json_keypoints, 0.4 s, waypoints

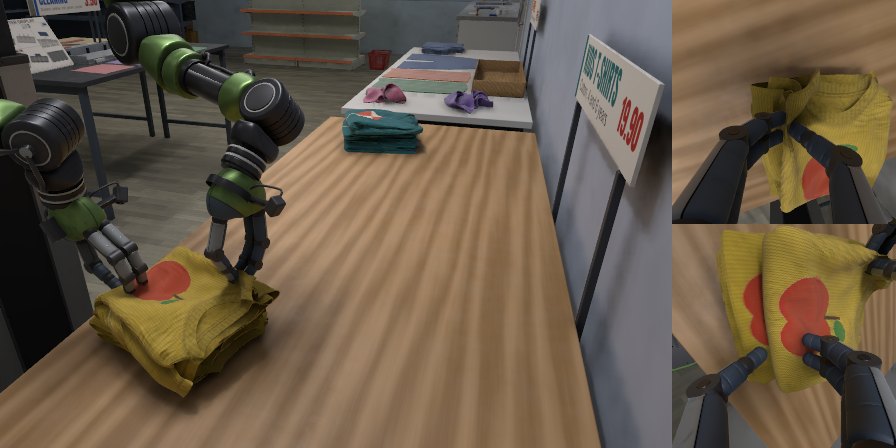R 369 -48 90, 50 12 -85, 86 -5 50, 38, tips 0 -27 145, 12 28 147, -12 28 147. L 513 47 110, 5 -12 -99, -16 -98 11, 1, tips 0 13 146, 12 -5 148, -12 -5 147. Base. Camera 965 -415 504, -47 76 -45, 85 53 0
{"right": {"points": [308.3, -62.8, 192.2, 343.7, -46.4, 75.1, 393.7, -49.3, 104.1], "thumb": [0.0, -27.2, 144.8], "index": [11.5, 27.9, 146.8], "middle": [-11.5, 27.7, 146.6]}, "left": {"points": [507.4, 61.1, 229.3, 511.7, 36.5, 111.5, 515.0, 56.6, 109.2], "thumb": [0.0, 12.6, 146.0], "index": [11.5, -4.7, 147.7], "middle": [-11.5, -5.3, 146.8]}, "base": [0.0, 0.0, 0.000]}

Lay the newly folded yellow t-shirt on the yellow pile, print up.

{"right": {"points": [308.5, -63.3, 190.5, 347.9, -47.2, 75.7, 390.2, -49.7, 100.3], "thumb": [0.0, -23.6, 146.1], "index": [11.5, 22.9, 146.8], "middle": [-11.5, 22.7, 146.6]}, "left": {"points": [507.7, 61.1, 229.1, 512.0, 36.6, 111.3, 515.2, 56.3, 109.0], "thumb": [0.0, -23.3, 123.0], "index": [11.5, 24.4, 129.8], "middle": [-11.5, 21.5, 131.0]}, "base": [0.0, -0.1, 0.000]}
